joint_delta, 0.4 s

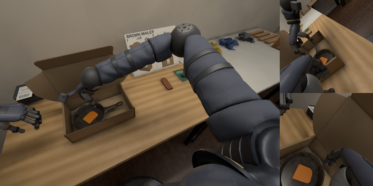R joints 99 19 -110 101 58 -56 76, 547 30 926, 0 1 -100, 93 37 0, 63, tips 15 8 124, 23 86 125, 6 86 125, -10 40 66, -21 39 60. L joints 44 46 -26 93 93 -99 -60, 498 263 942, 0 0 -100, 5 100 0, 33, tips 14 -23 124, 20 -71 125, 4 -71 125, -13 -72 122, -28 -74 109. Torso joints 670. Base. Head -26 48. Camera 122 -32 1380, 60 -30 -74, -44 -90 0

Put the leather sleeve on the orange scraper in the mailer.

R511638482633439357733501i500500500m500500500r500500500l500500500 L498500500499499501498501t500500500m500500500l500500500 T502 B500500500
